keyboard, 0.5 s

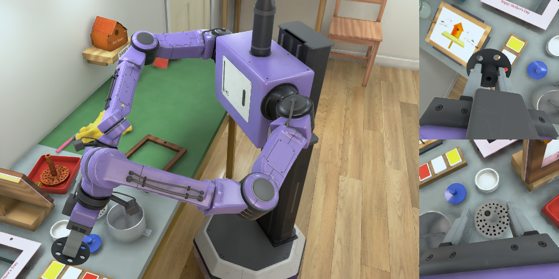R -346 796 736, -38 75 -54, -82 0 58, 62. L -293 695 487, -42 87 -27, -4 28 96, 29. Base. Camera 877, 1 63 78, 100 -1 0

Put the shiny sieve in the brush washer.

R> x40 L> x29
